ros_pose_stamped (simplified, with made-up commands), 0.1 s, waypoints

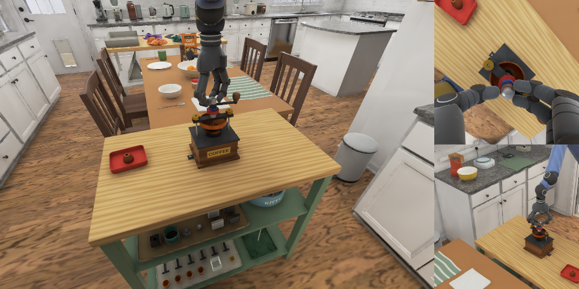R 760 -16 225, 0 -1 -100, 84 -55 0, 23, tips 0 -24 158, 15 21 160, -15 21 161. Base. Head -3 38. Camera 142 -6 526, 79 -3 -62, -4 -100 0
pose: {position: {x: 0.7602, y: -0.0163, z: 0.2250}, orientation: {x: 0.880, y: 0.474, z: -0.002, w: 0.002}}
gripper: {position: 0.0226}
thumb: {thumb_x: 0.0000, thumb_y: -0.0237, thumb_z: 0.1581}
index: {index_x: 0.0152, index_y: 0.0214, index_z: 0.1601}
middle: {middle_x: -0.0152, middle_y: 0.0214, middle_z: 0.1607}
base: {forward: 0.0000, left: 0.0000, turn_left: 0.000}
head: {pan: -0.044, tilt: 0.660}

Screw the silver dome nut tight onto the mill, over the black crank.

pose: {position: {x: 0.7607, y: -0.0155, z: 0.2254}, orientation: {x: 0.883, y: 0.470, z: -0.002, w: 0.002}}
gripper: {position: 0.0131}
thumb: {thumb_x: 0.0000, thumb_y: -0.0177, thumb_z: 0.1581}
index: {index_x: 0.0152, index_y: 0.0164, index_z: 0.1601}
middle: {middle_x: -0.0152, middle_y: 0.0154, middle_z: 0.1597}
base: {forward: -0.0001, left: -0.0003, turn_left: 0.000}
head: {pan: -0.041, tilt: 0.661}
